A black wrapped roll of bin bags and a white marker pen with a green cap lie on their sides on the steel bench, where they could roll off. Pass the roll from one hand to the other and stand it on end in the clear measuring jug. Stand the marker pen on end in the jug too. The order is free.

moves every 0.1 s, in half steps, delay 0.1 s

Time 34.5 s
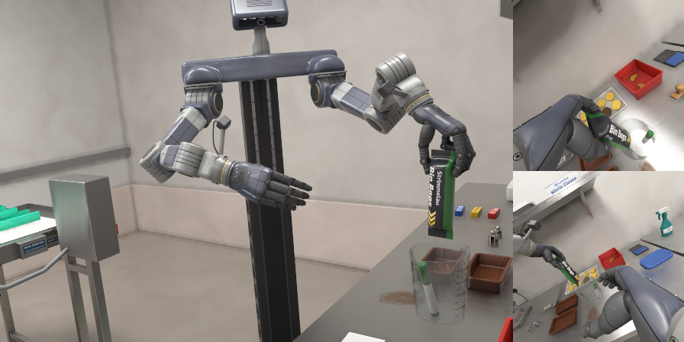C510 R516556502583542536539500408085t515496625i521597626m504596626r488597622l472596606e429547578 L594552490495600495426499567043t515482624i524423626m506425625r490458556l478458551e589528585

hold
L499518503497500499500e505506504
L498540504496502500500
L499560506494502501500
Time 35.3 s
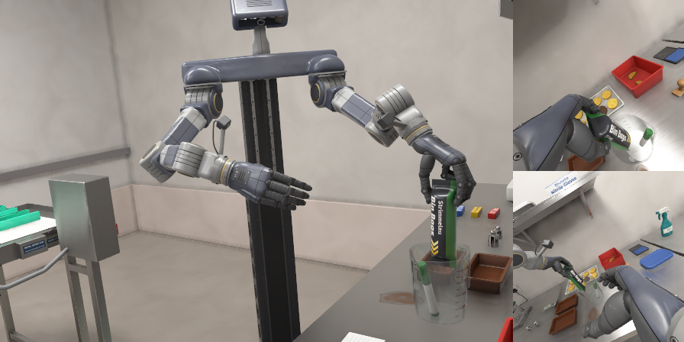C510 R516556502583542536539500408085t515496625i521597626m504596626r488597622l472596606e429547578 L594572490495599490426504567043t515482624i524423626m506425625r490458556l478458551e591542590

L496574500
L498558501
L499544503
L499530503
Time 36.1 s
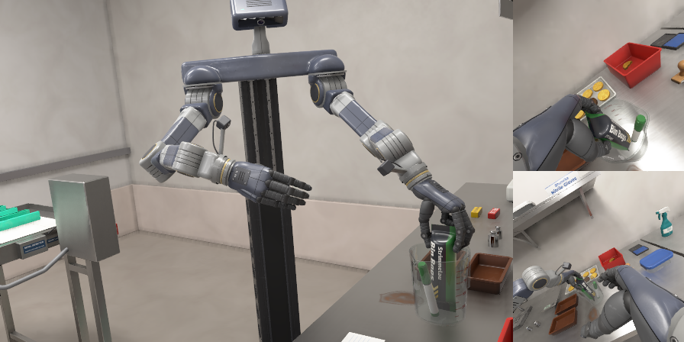C510 R516556502583542536539500408085t515496625i521597626m504596626r488597622l472596606e429547578 L593592489495599489426504567044t515483625i524423626m506424625r490458556l478458551e588548592

Lt500503500i500496500m500496500
Lt500504500i500496500m500496500
Lt500505500i500496500m500495500r500500503l500501504
Lt500503500m500495500r500501504l500501503
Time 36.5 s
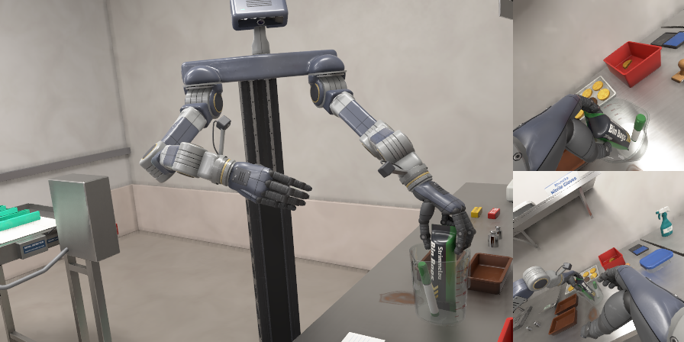C510 R516556502583542536539500408085t515496625i521597626m504596626r488597622l472596606e429547578 L593593489495599489426504567052t515487625i524419626m506421625r490458556l478458551e588548592

Lm500496500r500502507l501502506
Lm500497500r500501504l500500503
Lr500500504l500500503
Li500501499r500500502l500500502
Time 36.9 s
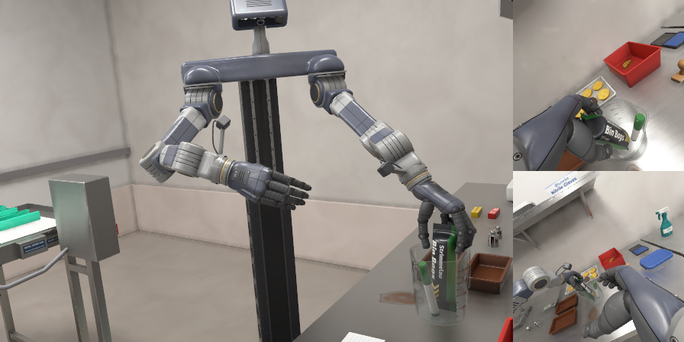C510 R516556502583542536539500408085t515496625i521597626m504596626r488597622l472596606e429547578 L593593490495599489426504567057t515489625i524417626m506418625r490459563l478460556e588548592

Lm501498500r500500502
Lr500500502
Lr500500502l500500501
L500494504r500501501
L500478504
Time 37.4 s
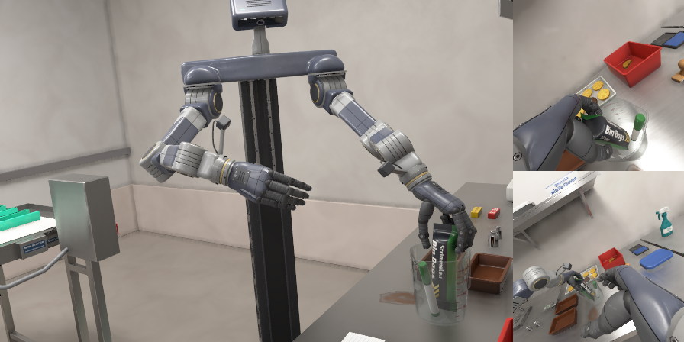C510 R516556502583542536539500408085t515496625i521597626m504596626r488597622l472596606e429547578 L593593490495599489426504567056t515489625i524418625m507417625r490459566l478460558e588548592

L502458503t500502500i500497501m499497501l501501501e510480494
L501442506m499498500
L501432509t500504500i500495500m499497500
L500418512t500506500i500494500m500495500
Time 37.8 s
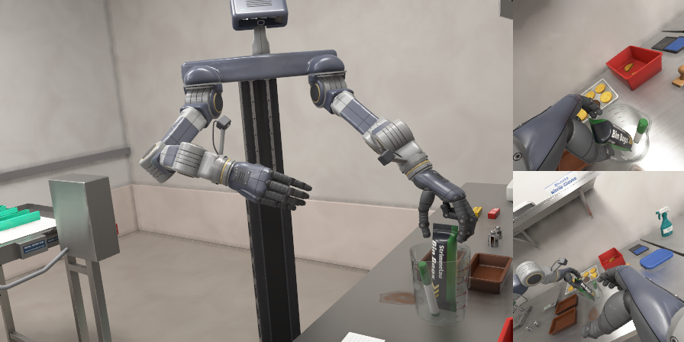C510 R516556502583542536539500408085t515496625i521597626m504596626r488597622l472596606e429547578 L593583490495599489426504567061t515490625i524415626m506414625r490460566l479461560e591544592

L499412522i500496500m500497500
L492422545t500508500i500493500m500494500
L486440569t500505500i500496500
L482460586t500506500i500494500m500494500e532524532
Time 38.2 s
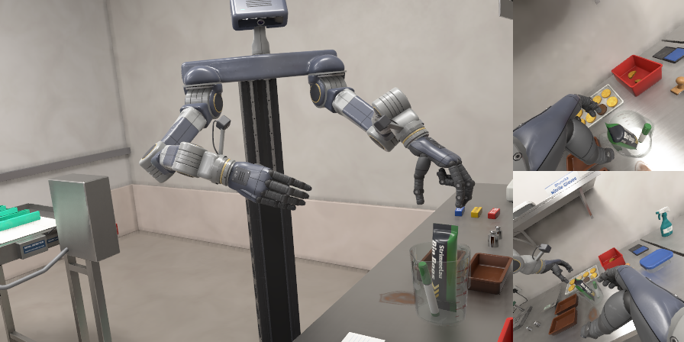C510 R516556502583542536539500408085t515496625i521597626m504596626r488597622l472596606e429547578 L592565497495599488426504567074t515498625i524408626m506409625r490460566l479461560e596544594

L482472593t500505500i499496500m500495500
L481480591t500505500i499495500m500495500
L482484581t500504500m500496500
L485488563i500498500
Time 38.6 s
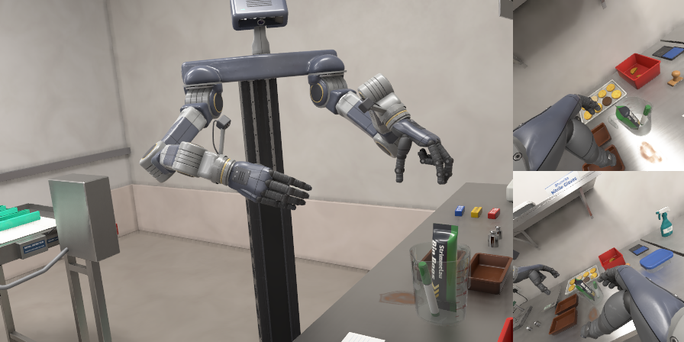C510 R516556502583542536539500408085t515496625i521597626m504596626r488597622l472596606e429547578 L588559516495599488426505567087t515504625i523402626m506402625r490460566l479461560e601551602

L489492544
L495496522
L498500508
hold
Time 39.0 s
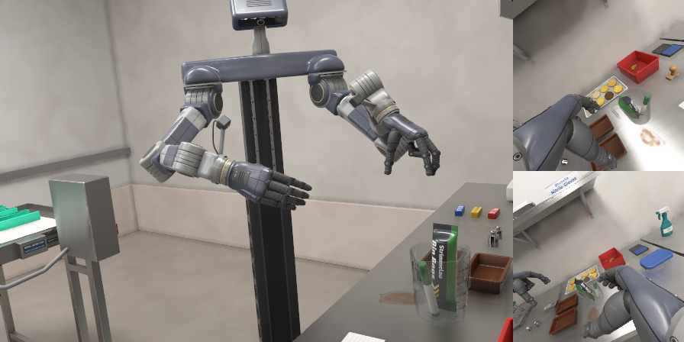C510 R516556502583542536539500408085t515496625i521597626m504596626r488597622l472596606e429547578 L586558524495599489426504567090t515506625i523401626m506401625r490460566l479461560e601553604

hold
hold
hold
hold
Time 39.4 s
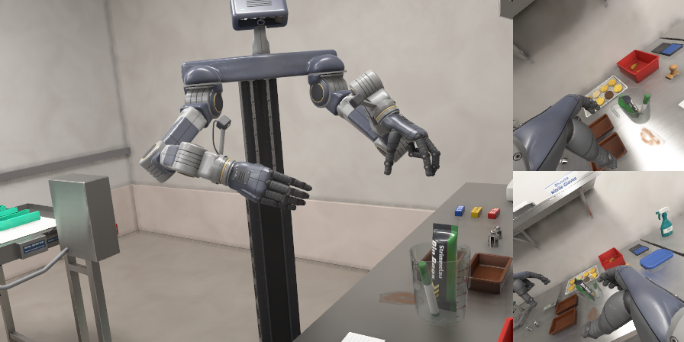C510 R516556502583542536539500408085t515496625i521597626m504596626r488597622l472596606e429547578 L586558524495599489426504567090t515506625i523401626m506401625r490460566l479461560e601553604

hold
hold
hold
hold
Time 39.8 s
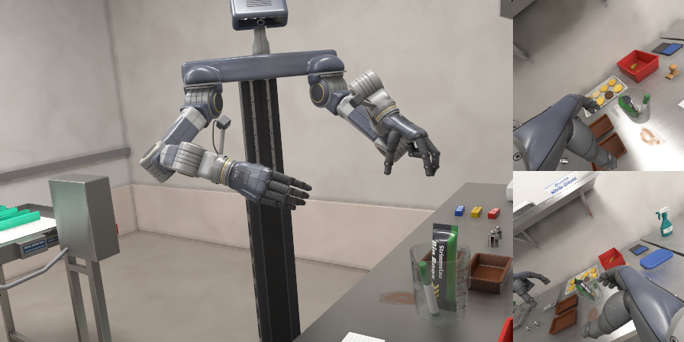C510 R516556502583542536539500408085t515496625i521597626m504596626r488597622l472596606e429547578 L586558524495599489426504567090t515506625i523401626m506401625r490460566l479461560e601553604

done
